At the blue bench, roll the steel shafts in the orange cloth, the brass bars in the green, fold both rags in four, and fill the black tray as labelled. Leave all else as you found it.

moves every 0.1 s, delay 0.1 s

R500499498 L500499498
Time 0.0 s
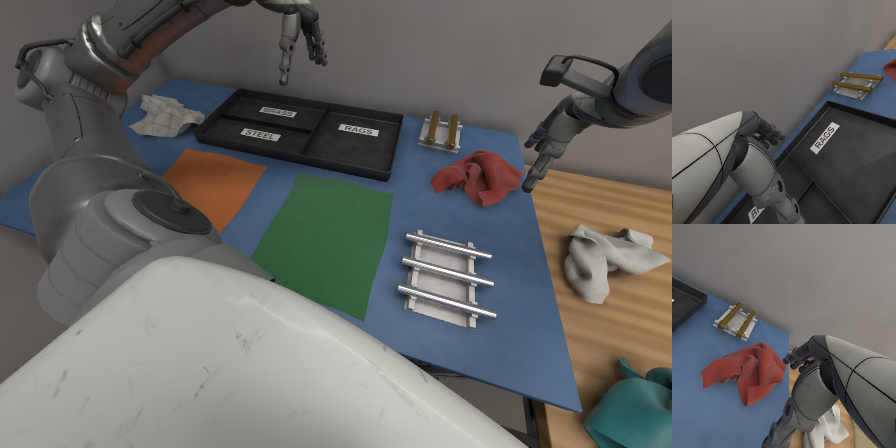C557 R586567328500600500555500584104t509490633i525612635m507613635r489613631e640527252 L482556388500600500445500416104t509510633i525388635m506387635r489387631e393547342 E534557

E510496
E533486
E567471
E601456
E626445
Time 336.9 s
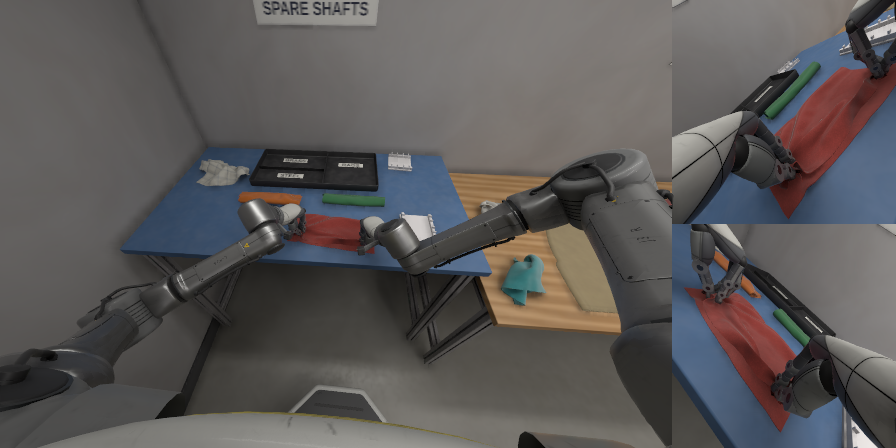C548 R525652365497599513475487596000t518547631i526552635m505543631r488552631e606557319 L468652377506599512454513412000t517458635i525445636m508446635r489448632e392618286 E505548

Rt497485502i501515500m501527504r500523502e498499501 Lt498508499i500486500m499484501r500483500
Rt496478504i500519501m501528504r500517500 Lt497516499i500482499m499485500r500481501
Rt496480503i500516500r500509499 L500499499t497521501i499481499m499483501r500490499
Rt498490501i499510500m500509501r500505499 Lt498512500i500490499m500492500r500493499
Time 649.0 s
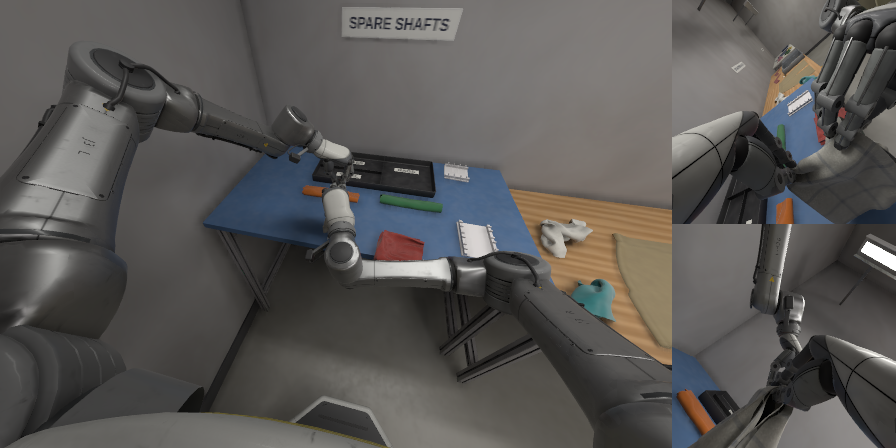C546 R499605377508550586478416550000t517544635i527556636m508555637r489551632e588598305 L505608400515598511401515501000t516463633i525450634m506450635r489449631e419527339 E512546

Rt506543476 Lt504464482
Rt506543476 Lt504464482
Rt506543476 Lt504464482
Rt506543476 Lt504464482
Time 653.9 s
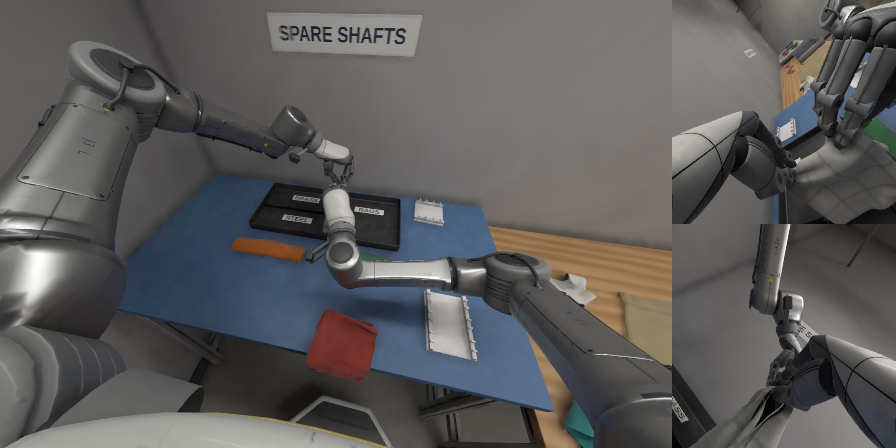C546 R499604376508550586479416550000t517544635i527556636m508555637r489551632e588598305 L505608400515598511401515501000t516463633i525450634m506450635r489449631e419527339 E512546

Rt506543476 Lt504464482
Rt506543476 Lt504464482
Rt506543476 Lt504464482
Rt506543476 Lt504464482
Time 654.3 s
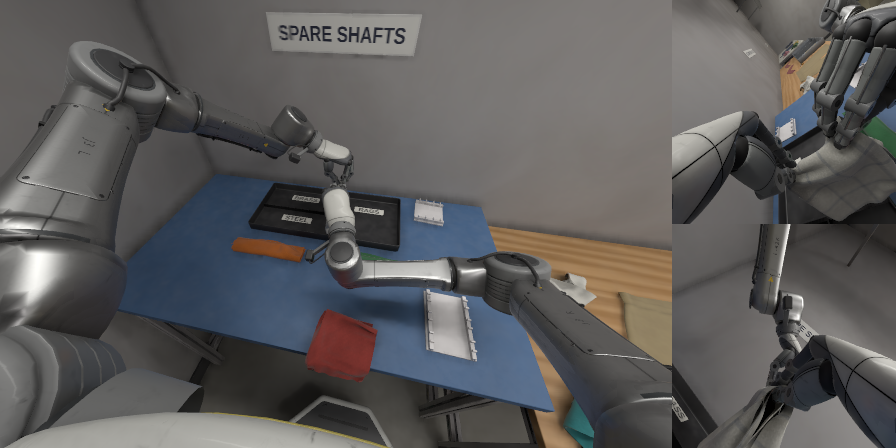C546 R499604376508550586479416550000t517544635i527556636m508555637r489551632e588598305 L505608400515598511401515501000t516463633i525450634m506450635r489449631e419527339 E512546

Rt506543476 Lt504464482
Rt506543476 Lt504464482
Rt506543476 Lt504464482
Rt506543476 Lt504464482
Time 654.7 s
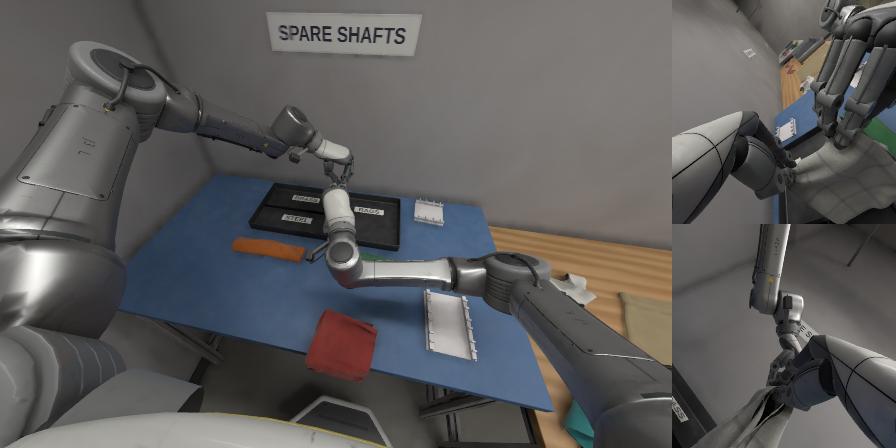C546 R499604376508550586479416550000t517544635i527556636m508555637r489551632e588598305 L505608400515598511401515501000t516463633i525450634m506450635r489449631e419527338 E512546

Rt506543476 Lt504464482
Rt506543476 Lt504464482
Rt506543476 Lt504464482
Rt506543476 Lt504464482
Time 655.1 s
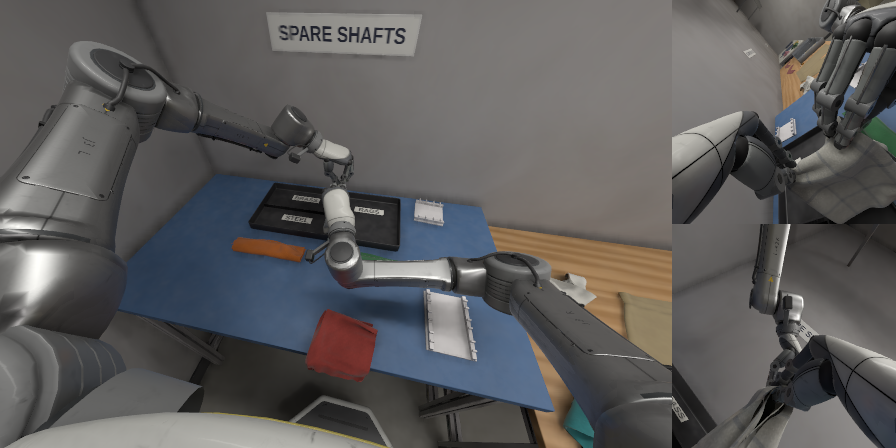C546 R499604376508550586479416550000t517544635i527556636m508555637r489551632e588598305 L505608400515598511401515501000t516463633i525450634m506450635r489449631e419527339 E512546

Rt506543476 Lt504464482
Rt506543476 Lt504464482
Rt506543476 Lt504464482
Rt506543476 Lt504464482
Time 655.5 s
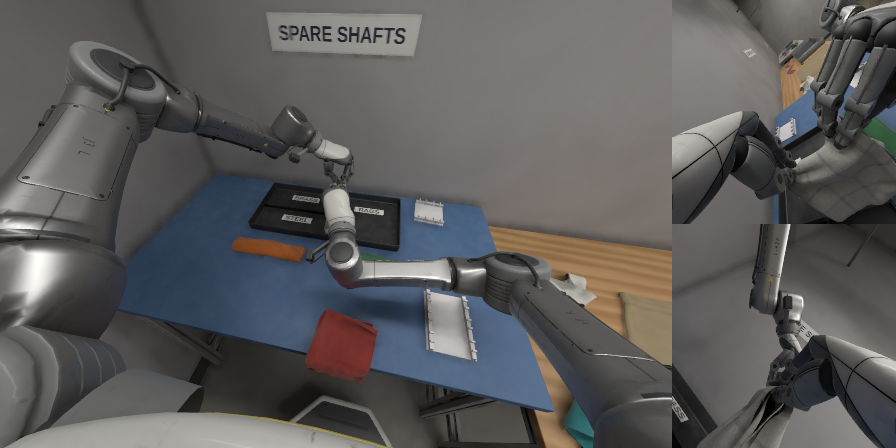C546 R499604376508550586479416550000t517544635i527556636m508555637r489551632e588598305 L505608400515598511401515501000t516463633i525450634m506450635r489449631e419527339 E512546

Rt506543476 Lt504464482
Rt506543476 Lt504464482
Rt506543476 Lt504464482
Rt506543476 Lt504464482
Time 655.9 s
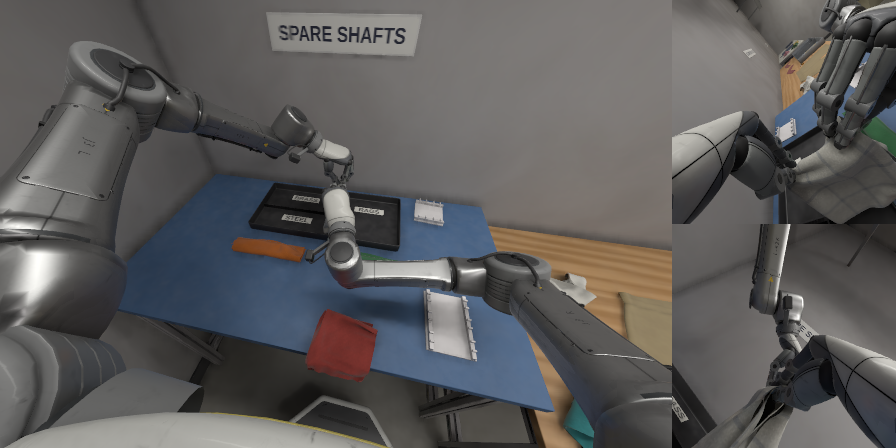C546 R499604376508550586479416550000t517544635i527556636m508555637r489551632e588598305 L505608400515598511401515501000t516463633i525450634m506450635r489449631e419527339 E512546

Rt506543476 Lt504464482
Rt506543476 Lt504464482
Rt506543476 Lt504464482
Rt506543476 Lt504464482
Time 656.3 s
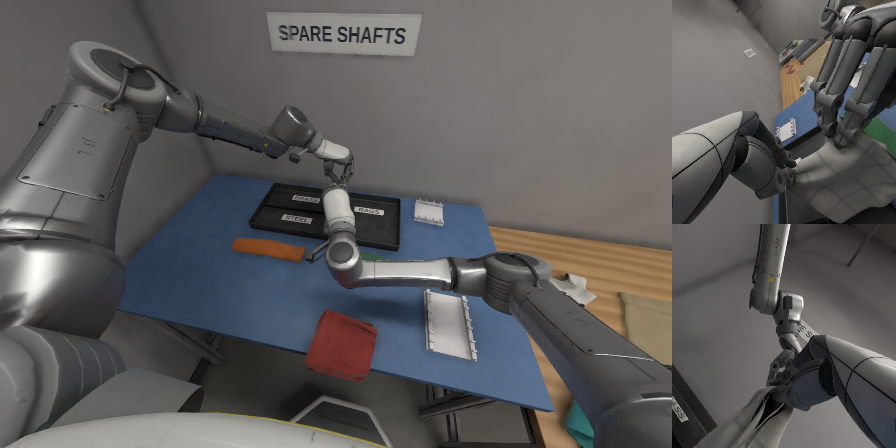C546 R499604376508550586479416550000t517544635i527556636m508555637r489551632e588598305 L505608400515598511401515501000t516463633i525450634m506450635r489449631e419527339 E512546

Rt506543476 Lt504464482
Rt506543476 Lt504464482
Rt506543476 Lt504464482
Rt506543476 Lt504464482
R502499499t506543476 L502499498t504464482
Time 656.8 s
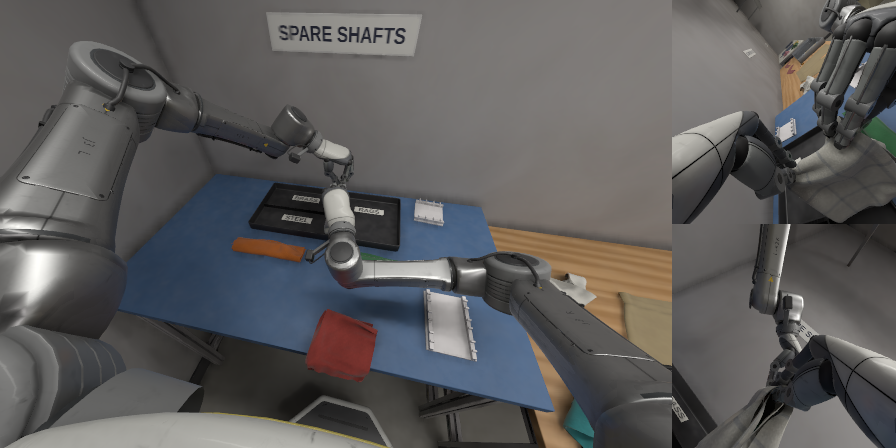C546 R499604376508550586479416550000t517544635i527556636m508555637r489551632e588598305 L505608400515598511401515501000t516463633i525450634m506450635r489449631e419527339 E512546

R504499499t506543476 L504499499t504464482
R507499500t506543476 L507499500t504464482
R512499501499500500500t506543476 L511499501501499500500t504464482
R517499501t506543476 L516499501t504464482
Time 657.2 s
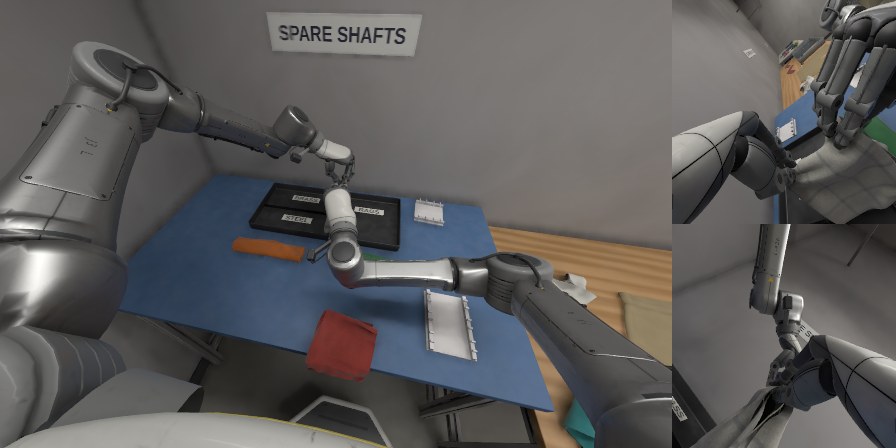C546 R501604377508550586479416550000t517544635i527556636m508555637r489551632e589598305 L506608400515598511401515501000t516463633i525450634m506450635r489449631e420527339 E512546

R522499502499499500500t506543476 L522499502501499500500t504464482
R527499503498499501500t506543476e525490495 L527498503502499500500t504464482
R531499505t506543476 L530499504502498499500t504464482
R533498505498500500500t506543476 L531499504502498499500t504464482
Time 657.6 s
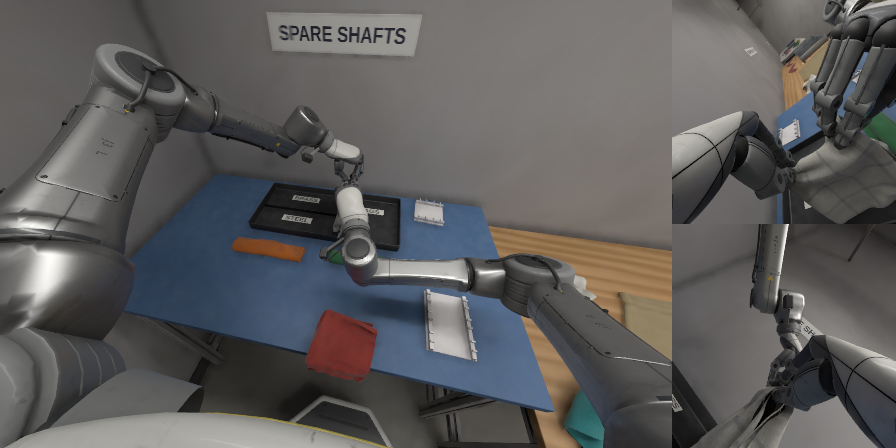C546 R509605378507552585479417552000t517544635i527556636m508555637r489551632e597596303 L514608402515598513401515500000t516463633i525450634m506450635r489449631e426528341 E512546

R533499505498499500500t506543476 L532500504502498499500t504464482
R533499504498499500500t506543476e528488489 L532498505503498500500t504464482
R533500505498499500500t506543476e527487489 L532499504t504464482
R533499505498500500500t506543476e526487489 L532499503502498499500t504464482
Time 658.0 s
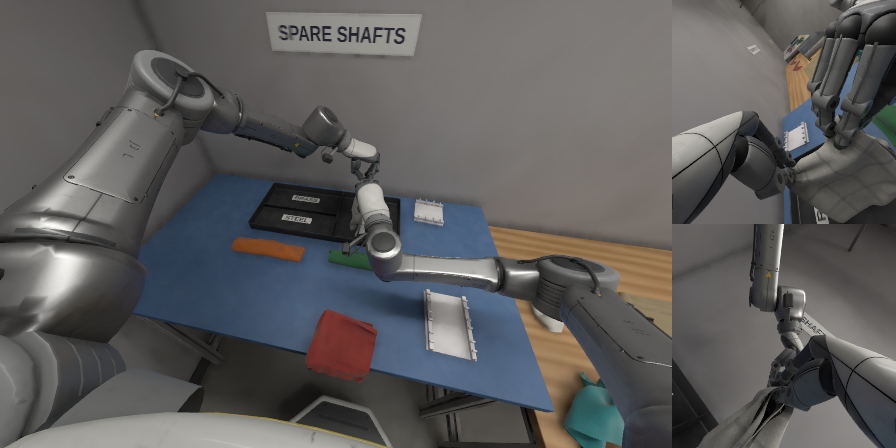C546 R523605381506555583478419555000t517544635i527556636m508555637r489551632e611591297 L528608405515598516401516497000t516463633i525450634m506450635r489449631e439530343 E512546

R533500503498500500500t506543476e525489487 L532501503502498498500t504464482
R532500502498499500500t506543476e524489486 L531501502t504464482
R532501501498499499500t506543476e524489485 L531501501502499498500t504464482
R532502499498499499500t506543476e522489485 L532502499502499498500t504464482
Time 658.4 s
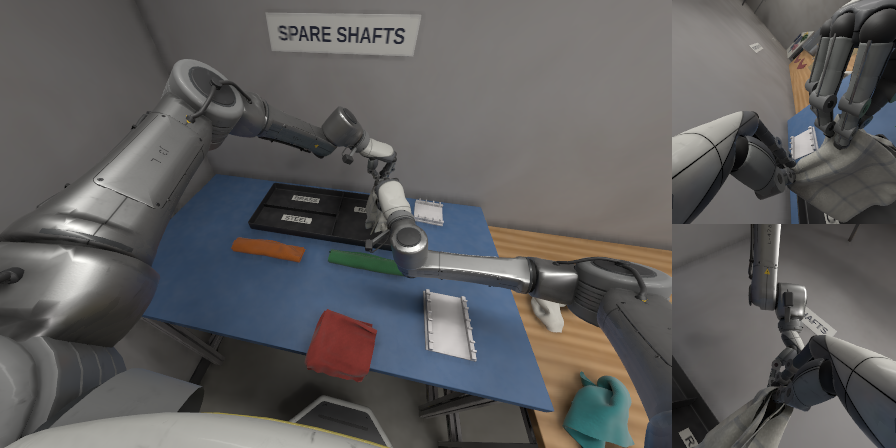C546 R537605383505557582477421557000t517544635i527556636m508555637r489551632e621586292 L541609407517597517402518496000t516463633i525450634m506450635r489449631e449534344 E512546

R532503498498500499500t506543476e522489484 L532502498502499497500t504464482
R531503497498500498500t506543476e520490484 L531503497501499497500t504464482
R531503497498500498500t506543476e520490483 L530504496501499496500t504464482
R530503497498499498500t506543476e519489483 L530504496t504464482
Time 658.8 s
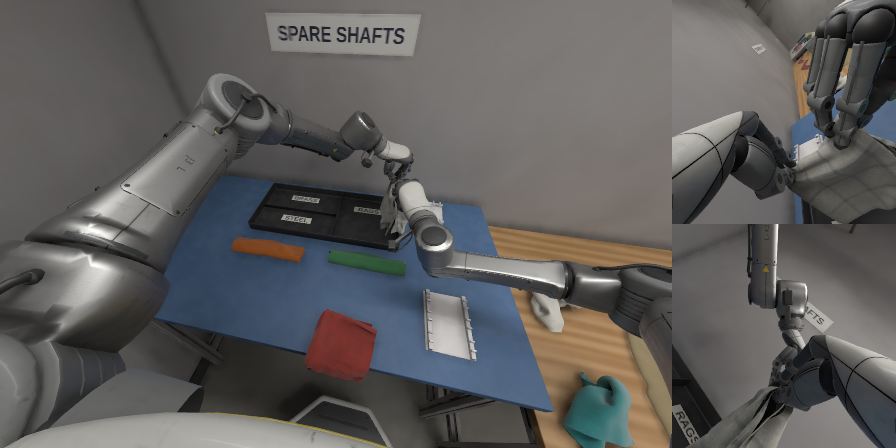C546 R550607383506559580475423559000t517544635i527556636m508555637r489551632e630582285 L555610407520596519402521495000t516463633i525450634m506450635r489449631e459539344 E512546

R528503497498499498500t506543476e517489484 L527503496501500497500t504464482
R524503496t506543476e513491487 L524502496501500497500t504464482
R519502497499500499500t506543476e510493490 L518502497501499497500t504464482
R514501498499500498500t506543476e507496492 L513501497t504464483
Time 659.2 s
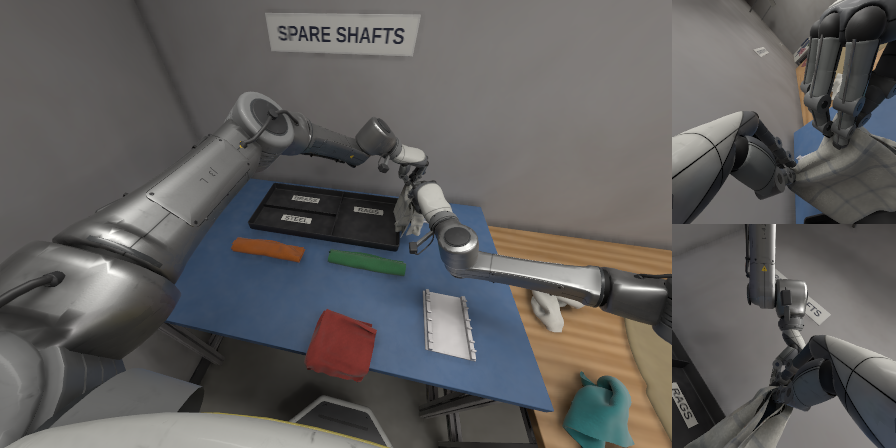C546 R561609382507561579473425560000t517544635i527556636m508555637r489551632e636578279 L566612406524595520403525495000t516463633i525450634m506450635r489449631e467545343 E512546

R509500498t506543476e504498495 L508500498t504464483
R504499498t506543476 L505500498500500499500t504464482
R501499499t506543476 L501500498t504464482
Rt506543476 L498499499501500499500t504464482
